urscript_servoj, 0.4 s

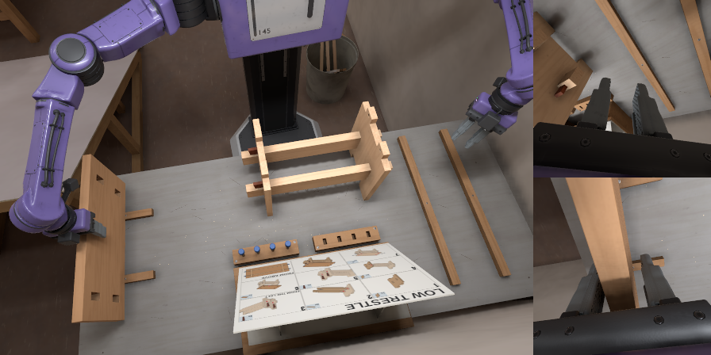R joints 101 65 60 53 -47 -92 15, 524 -613 198, 0 -1 -100, 4 100 -1, 46. L joints 109 82 66 99 -48 -87 -8, 491 403 242, 12 -29 -95, 73 67 -11, 30. Torso joints 765. Base. Camera 819 -171 1031, -39 4 -92, 20 98 -4
servoj([1.7637, 1.1377, 1.0450, 0.9259, -0.8189, -1.6010, 0.2538]) # right
rq_move(131) # right
servoj([1.9046, 1.4322, 1.1504, 1.7275, -0.8371, -1.5154, -0.1356]) # left
rq_move(173) # left
set_torso([0.765])
set_base([0.000, 0.000, 0.0000])

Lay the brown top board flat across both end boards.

servoj([1.7622, 1.1359, 1.0449, 0.9220, -0.8172, -1.6006, 0.2519]) # right
rq_move(207) # right
set_base([0.000, 0.000, -0.0001])
